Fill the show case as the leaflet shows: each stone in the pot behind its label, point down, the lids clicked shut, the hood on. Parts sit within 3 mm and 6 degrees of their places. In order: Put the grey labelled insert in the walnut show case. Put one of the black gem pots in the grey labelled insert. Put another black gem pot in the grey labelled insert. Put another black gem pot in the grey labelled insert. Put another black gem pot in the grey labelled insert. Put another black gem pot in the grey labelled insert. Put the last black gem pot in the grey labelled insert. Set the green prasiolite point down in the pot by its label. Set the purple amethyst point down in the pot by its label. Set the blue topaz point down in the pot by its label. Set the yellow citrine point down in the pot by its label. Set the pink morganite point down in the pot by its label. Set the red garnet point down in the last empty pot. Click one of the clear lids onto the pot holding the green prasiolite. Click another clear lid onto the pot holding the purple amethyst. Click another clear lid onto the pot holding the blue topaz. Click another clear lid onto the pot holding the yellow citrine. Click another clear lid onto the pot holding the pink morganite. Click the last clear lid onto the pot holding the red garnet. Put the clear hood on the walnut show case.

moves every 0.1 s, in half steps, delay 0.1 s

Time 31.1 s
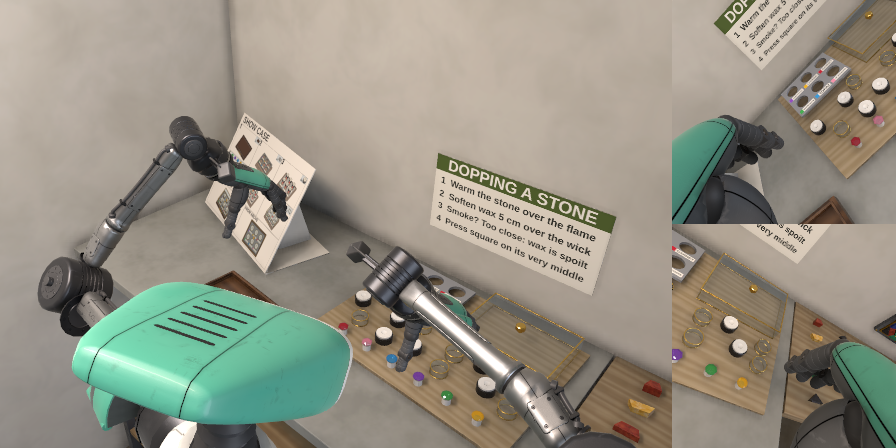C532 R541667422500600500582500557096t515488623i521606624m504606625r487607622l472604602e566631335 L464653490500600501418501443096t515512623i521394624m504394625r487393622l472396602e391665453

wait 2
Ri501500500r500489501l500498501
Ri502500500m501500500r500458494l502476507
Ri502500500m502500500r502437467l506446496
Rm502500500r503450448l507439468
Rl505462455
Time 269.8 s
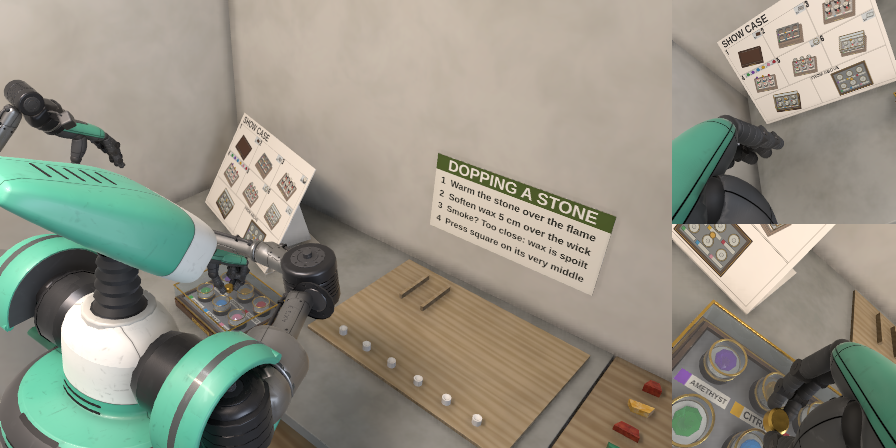C532 R444714519501600496575502566015t514531624i523562625m506560626r490543556l478542551e492657453 L372653540500600501441501419096t515512623i521394624m504394625r487393622l472396602e315665481

R500498500
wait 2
Rt501510497i499496499m500494497
Rt500503499i500499500m500498499
Rt500499500i500501500m500501500
Rt500499500i500501500m500501500
Rt500499500i500502500m500502500
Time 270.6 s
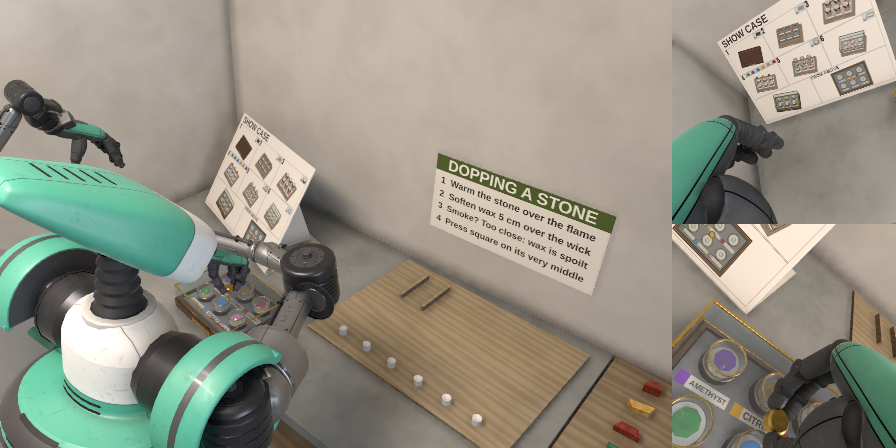C532 R444714519501600496575501567017t514530624i524562625m506561626r490543556l478542551e492657453 L372653540500600501441501419096t515512623i521394624m504394625r487393622l472396602e315665481

Rt500498500i500503500m500502500
R500498500t500495500i500506500m500507500r500499501l500499501
Rt501494500i500506500m500508500r500498504
Rm500506499l501498505
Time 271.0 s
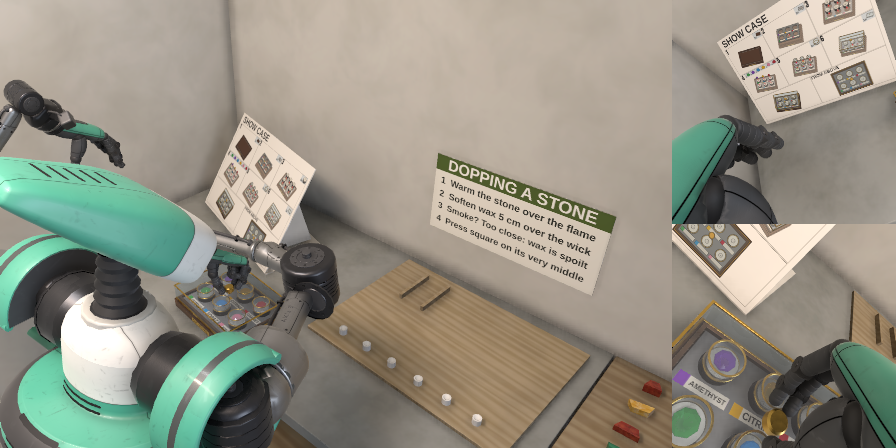C532 R444713519501600496575501566026t513526625i523567625m506567626r490542557l478541551e492657453 L372653540500600501441501419096t515512623i521394624m504394625r487393622l472396602e315665481

Rt501498500r500499507l501499503
Rl501499505
R500488497r500500504l500499504
R500472497r500500502l500499504
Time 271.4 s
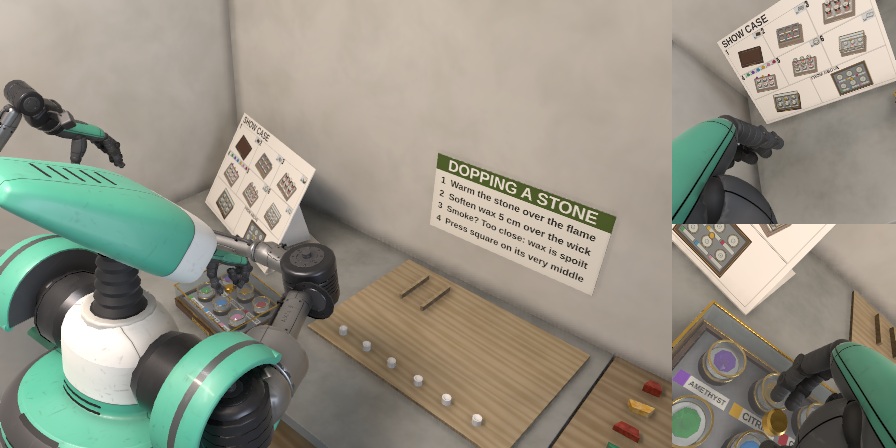C532 R444713519501600496575501567032t514523625i524570625m506571625r490541564l479539556e492657453 L372653540500600501441501419096t515512623i521394624m504394625r487393622l472396602e315665481

R500460500t501494500i500506500m500505500r500500502l500500502
R499454499t501489500i500512500m500511500
R495454491t500484500i500516500m500515500
R491456484t500483500i500517500m500517500
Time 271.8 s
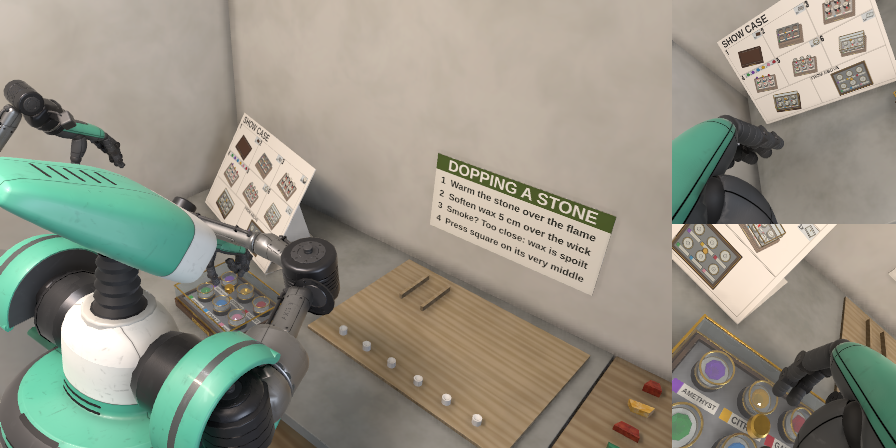C532 R443705518501600496575501567048t515516625i524579625m506579625r490541566l479539559e492654452 L372653540500600501441501419096t515512623i521394624m504394625r487393622l472396602e315665481

R484460477t500482500i500517500m500517500e499468496
R477464469t500483499i500516499m500518500e493456495
R471468462t500486498i500512499m500514500e490448492
R467472455i500507499e489448491
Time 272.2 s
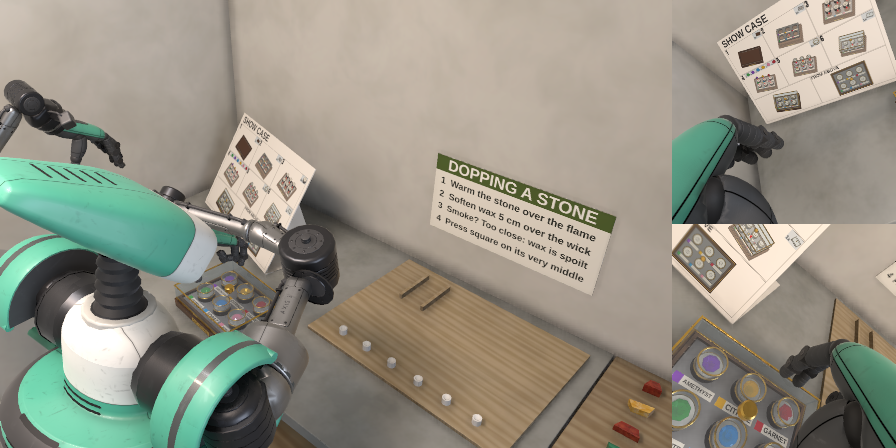C532 R439696513501600497575501567093t515493624i524601625m506601625r490541566l479539559e492648452 L372653540500600501441501419096t515512623i521394624m504394625r487393622l472396602e315665481

R464476449e485452489
R463482447i500501500e482452489
R467484455e478450488
R476490465e485464489
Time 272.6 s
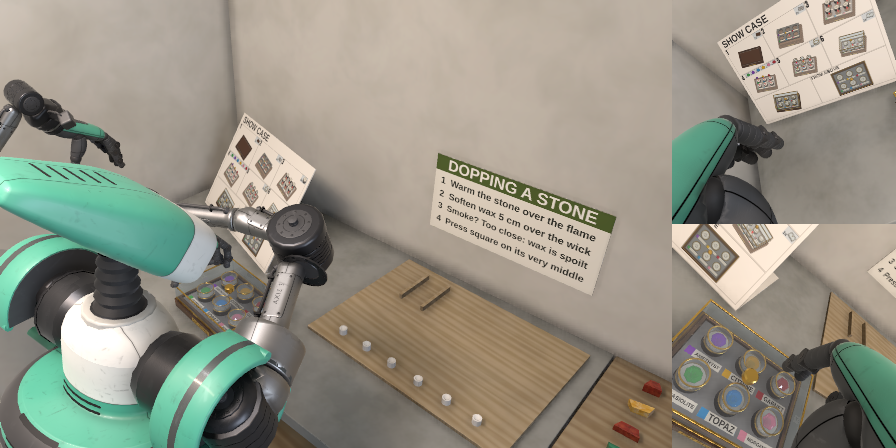C532 R432692502501600497575501567096t515488623i524605624m506606625r490541566l479539559e489637450 L372653540500600501441501419096t515512623i521394624m504394625r487393622l472396602e315665481

R487492480
R495498491
hold
hold
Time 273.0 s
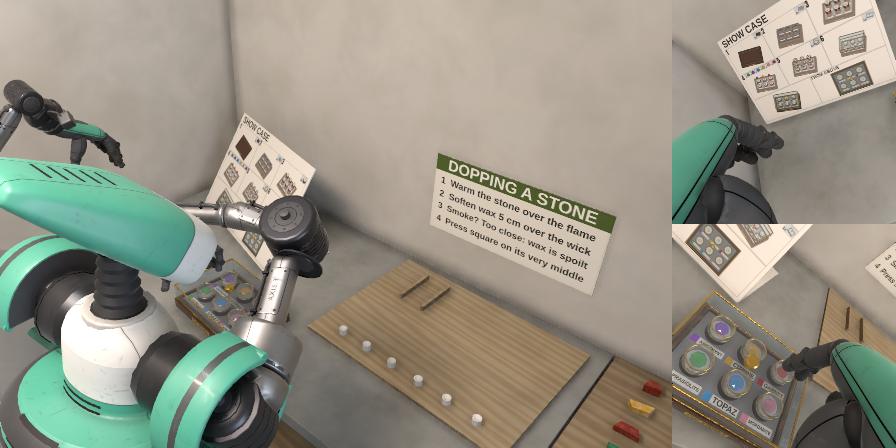C532 R429691498501600497575501567096t515487623i524606624m506606625r490541566l479539559e486632448 L372653540500600501441501419096t515512623i521394624m504394625r487393622l472396602e315665481

hold
hold
hold
hold
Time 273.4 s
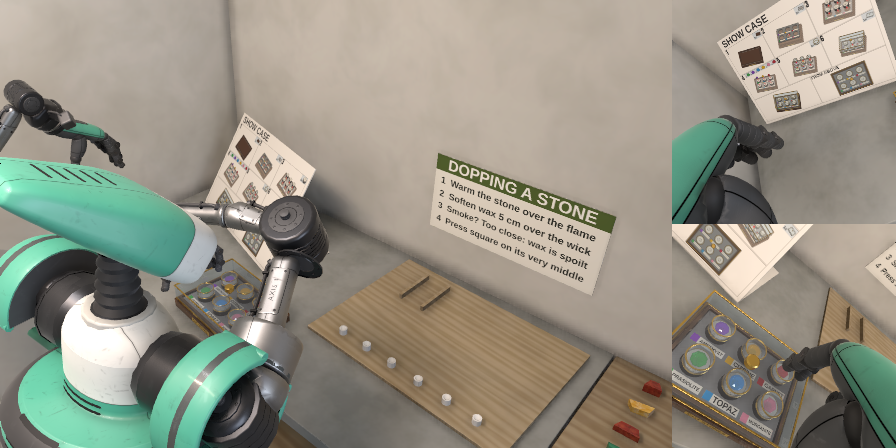C532 R429691499501600497575501567096t515487623i524606624m506606625r490541566l479539559e486632448 L372653540500600501441501419096t515512623i521394624m504394625r487393622l472396602e315665481

hold
hold
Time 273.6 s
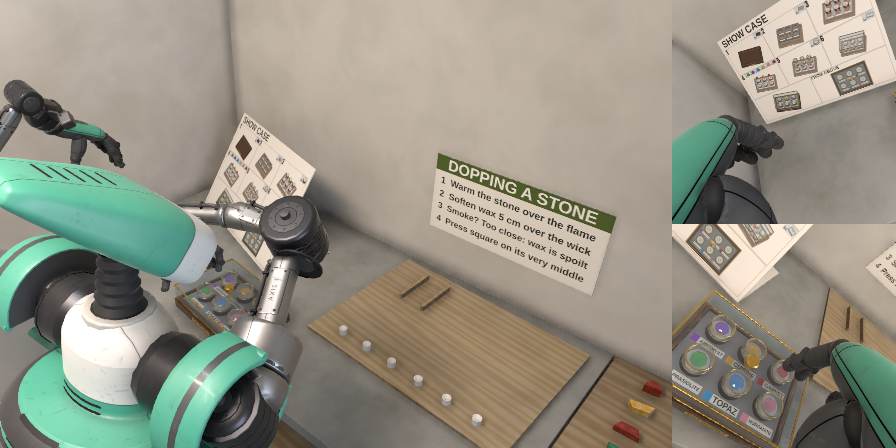C532 R429691499501600496575501567096t515487623i524606624m506606625r490541566l479539559e486632448 L372653540500600501441501419096t515512623i521394624m504394625r487393622l472396602e315665481

hold
hold
hold
hold
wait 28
done
